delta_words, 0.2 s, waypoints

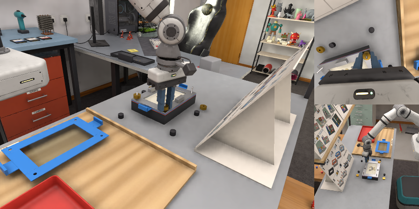R 42 310 572, 0 100 0, -78 0 -62, 22. Base. Camera 369, 3 47 88, 100 -6 0

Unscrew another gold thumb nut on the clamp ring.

R up 1 ccw 54 close 9 B500500500
